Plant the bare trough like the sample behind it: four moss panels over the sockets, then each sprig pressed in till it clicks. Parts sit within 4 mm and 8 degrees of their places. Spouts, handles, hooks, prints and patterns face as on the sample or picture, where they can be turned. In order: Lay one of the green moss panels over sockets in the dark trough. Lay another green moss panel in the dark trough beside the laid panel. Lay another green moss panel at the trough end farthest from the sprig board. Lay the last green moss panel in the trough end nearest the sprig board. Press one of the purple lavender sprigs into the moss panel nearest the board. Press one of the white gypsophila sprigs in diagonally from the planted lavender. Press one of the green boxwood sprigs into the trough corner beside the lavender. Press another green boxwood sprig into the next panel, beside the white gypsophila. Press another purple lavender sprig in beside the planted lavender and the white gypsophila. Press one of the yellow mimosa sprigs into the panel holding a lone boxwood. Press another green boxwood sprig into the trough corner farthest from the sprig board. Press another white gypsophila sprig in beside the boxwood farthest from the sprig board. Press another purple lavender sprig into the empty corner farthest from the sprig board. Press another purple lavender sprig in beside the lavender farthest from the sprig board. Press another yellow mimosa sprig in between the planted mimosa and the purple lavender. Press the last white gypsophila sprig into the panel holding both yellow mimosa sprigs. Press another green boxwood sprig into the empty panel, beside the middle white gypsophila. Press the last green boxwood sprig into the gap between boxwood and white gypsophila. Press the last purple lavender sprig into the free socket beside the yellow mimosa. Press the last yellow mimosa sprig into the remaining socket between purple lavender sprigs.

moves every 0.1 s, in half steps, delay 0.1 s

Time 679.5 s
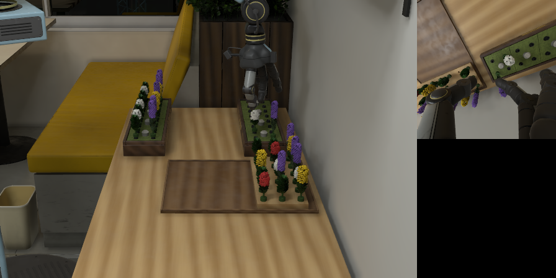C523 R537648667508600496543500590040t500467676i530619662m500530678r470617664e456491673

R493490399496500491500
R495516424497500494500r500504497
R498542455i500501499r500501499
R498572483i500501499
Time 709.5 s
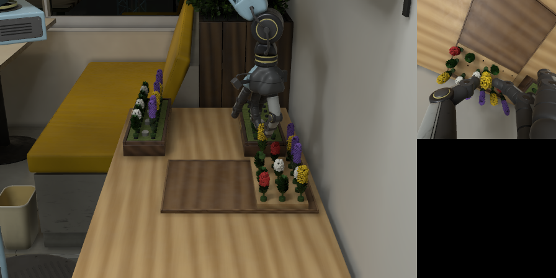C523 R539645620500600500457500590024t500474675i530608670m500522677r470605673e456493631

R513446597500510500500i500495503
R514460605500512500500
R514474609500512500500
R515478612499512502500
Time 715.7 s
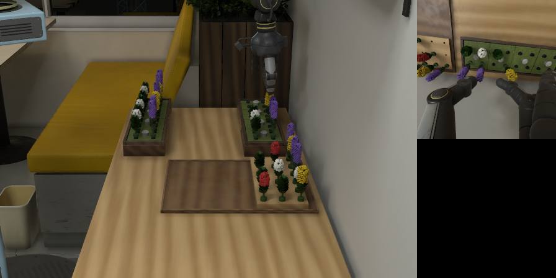C523 R548645693510599501493499600041t500467676i530618663m500531678r470614666e458496676

R479508380501500487500i500508493r500505496
R479508380501500487500i500505496r500504496
R478510381500500488500i500503497r500503497
R479508384501500487500r500502498
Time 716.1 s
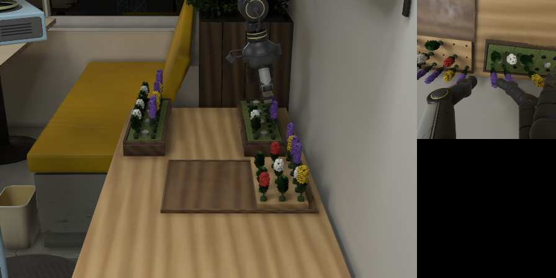C523 R543646666521598502493500600041t500467676i530624658m500531678r470623658e456488657

R478510381501500487500i500501499
R478514381501500487500
R479528387502500488500
R483542393502500488500
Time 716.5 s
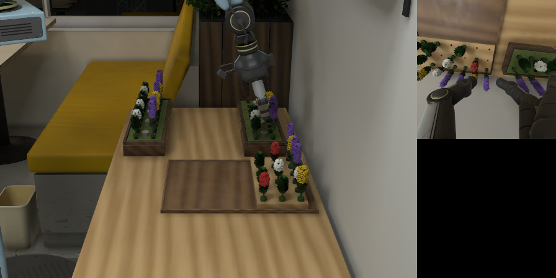C523 R540649643529596502492500600041t500467676i530625657m500531678r470625657e454487638

R486562411501500489500
R490574437499500493500
R494568467
R498548487499500497500
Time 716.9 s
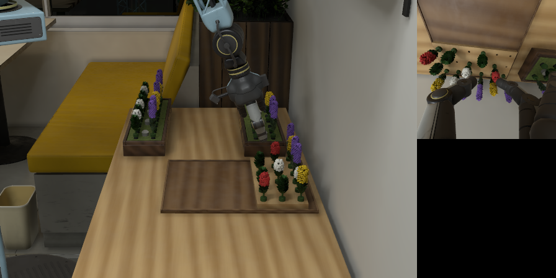C523 R537661627535594503493500600041t500467676i530625657m500531678r470625657e457496624

R498522496
hold
hold
hold
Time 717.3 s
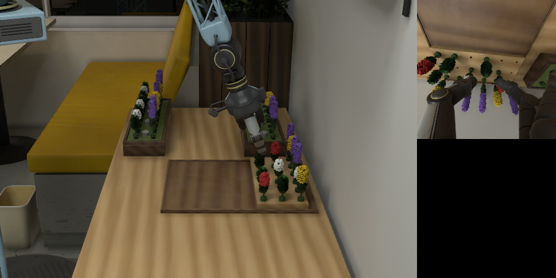C523 R537666626536593503493500600041t500467676i530625657m500531678r470625657e457498623

R500500500
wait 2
R501512498
R502524497
R502536497
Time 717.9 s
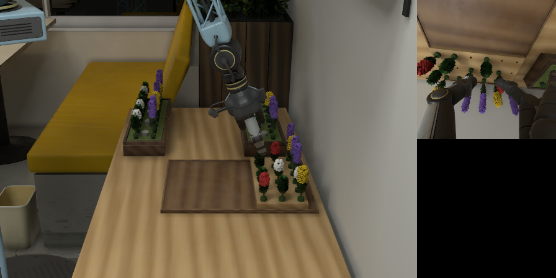C523 R537668625536593503493500600041t500467676i530625657m500531678r470625657e458501623

R501536498
R499532502
R500522500t500503499m500499500
R500512500t500506499m500496500
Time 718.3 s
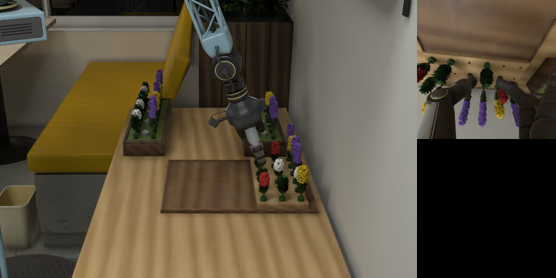C523 R537674625536593503493500600041t500467676i530625657m500531678r470625657e460505623

R498506499
Rt500505500m500496500
Rt500501500m500500501
Rt500502499i500498502m500495499r500498501
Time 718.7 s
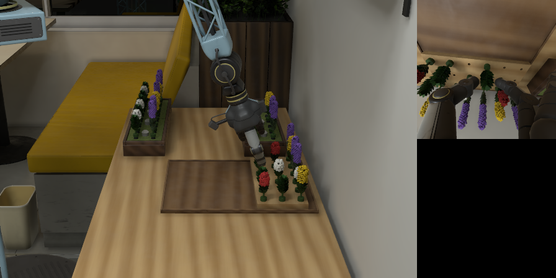C523 R537675625536593502493500600033t500472676i530625657m500529678r470625657e461506623

R500498500t500506498i500494505m500489497r500493506
R500488500t500509497i500493506m500485495r500493506
R499468502i500493506r500492506
R500438504t500509498i500492506m500486496r500492506
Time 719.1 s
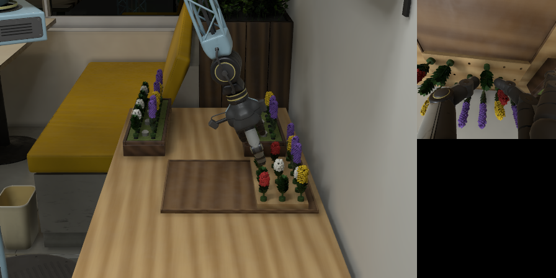C523 R537673625536593502493500600029t500473675i530619662m500526677r470618663e460504623

R500412509500498500500i500492506r500492506
R501396523500494500500t500509498i500492506r500492505
R500396541502490501500i500492505r500492505
R500410569502484501500i500492505r500492505
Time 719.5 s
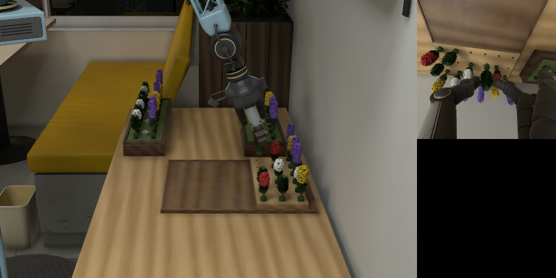C523 R537654630536593504489500599026t500475675i530610669m500525677r470608669e453489625

R501430588499478502500i500495503r500492505
R499456607499474502500i500495503r500492505e491468548
R500478613500472500500e501484547
R500492617502472501500
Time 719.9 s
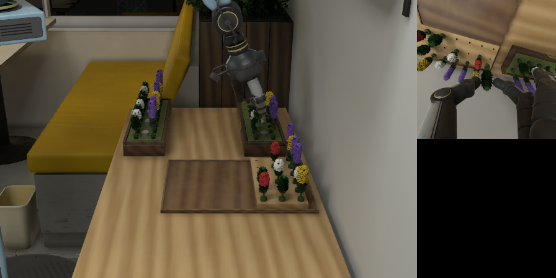C523 R537643649535593509473500596026t500476675i530603673m500524677r470599675e450481633

R500500617500472500500
R500500617500472500500
R500500617500472500500
R500500617503472499500
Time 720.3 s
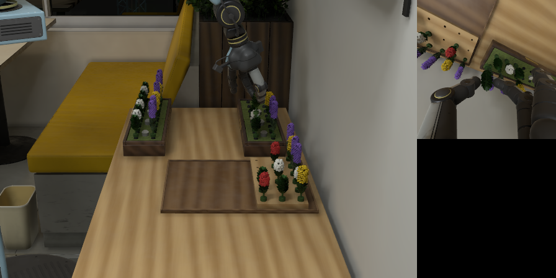C523 R537643670532593515457501590025t500476675i530602674m500524677r470598675e452482640

R500502617503470499500
R498502616500470500500
R500500617500472500500
R499500619500472500500
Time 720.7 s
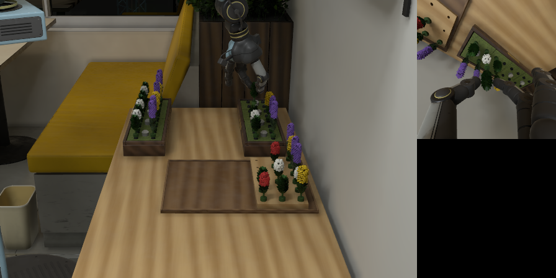C523 R536644697528593522438500578025t500476675i530602674m500524677r470598675e455486650

R502500618503472499500
R501500616502472501500
R500500617500472500500
R499500619501470498500e512530551
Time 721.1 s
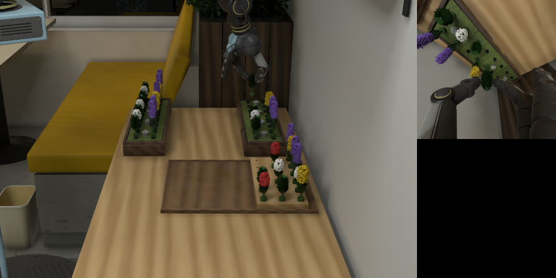C523 R536644720523593527424500564025t500476675i530602674m500524677r470598675e458491658

R499502619501472498500e513534549
R502502618501472498500e515538546
R501504616500472500500e517546547
R501514616502472501500e518554549
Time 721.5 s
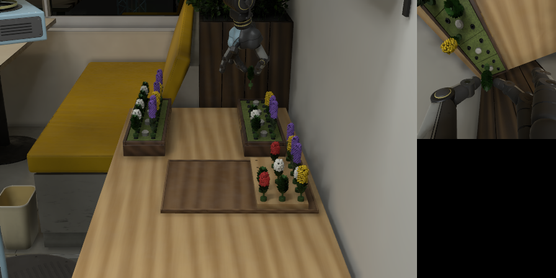C523 R536644741518593531413500550025t500476675i530602674m500524677r470598675e460496666

R499528610502474501500e520566550
R500548592501478498500e521574544
R501562572501482498500e519578539
R500558541e515562527
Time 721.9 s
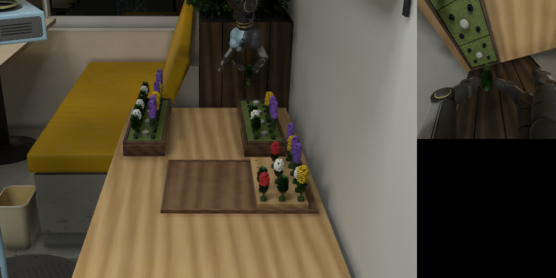C523 R536653763512593534406500533025t500476675i530602674m500524677r470598675e465513678

R501542519
R501522503501500498500
hold
hold
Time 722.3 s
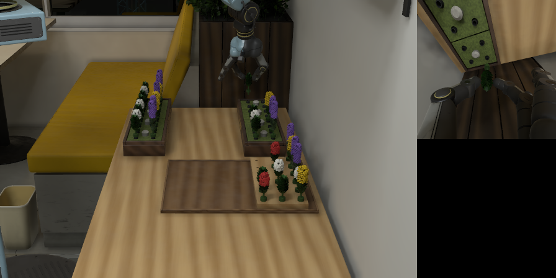C523 R536659766512593534405500532025t500476675i530602674m500524677r470598675e466518680

hold
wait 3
R497506498
R498512496501500498500
R498518496
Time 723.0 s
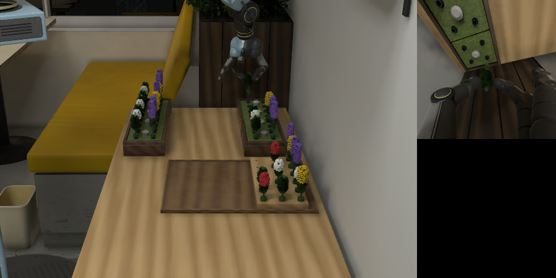C523 R536659766512593534405500532025t500476675i530602674m500524677r470598675e466519680

R499516497
R498512499
hold
hold
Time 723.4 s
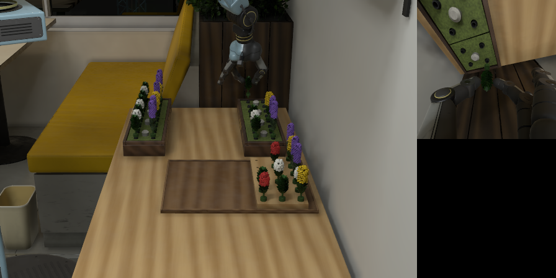C523 R536662765512593535405501532025t500476675i530602674m500524677r470598675e466520680

hold
R500500500
R500504500
R500508500
R500510500
R500510500
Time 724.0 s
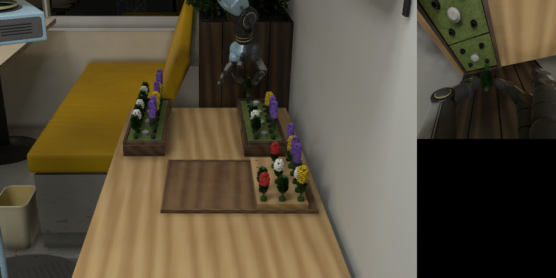C523 R536663765512593535405501532025t500476675i530602674m500524677r470598675e466521680

R500508500
R500510500
R500510500
R500510500
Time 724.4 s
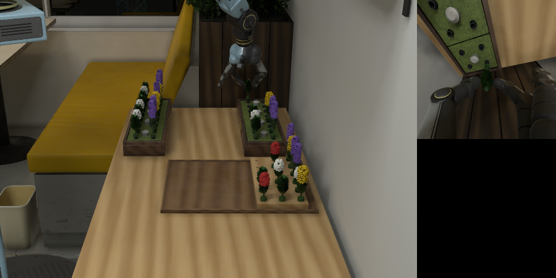C523 R536665765512593535405501532025t500476675i530602674m500524677r470598675e467522680

R500508500
R500510500
R500510500
R500510500
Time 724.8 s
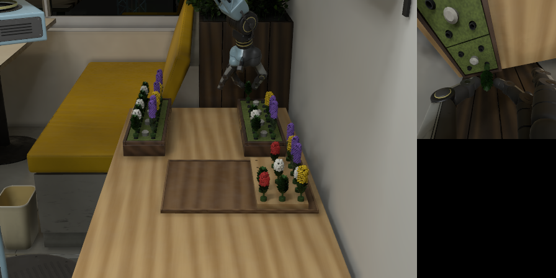C523 R536667765512593535405501532026t500475675i530602674m500525677r470598675e467524680

R498500499
hold
R500500500
hold
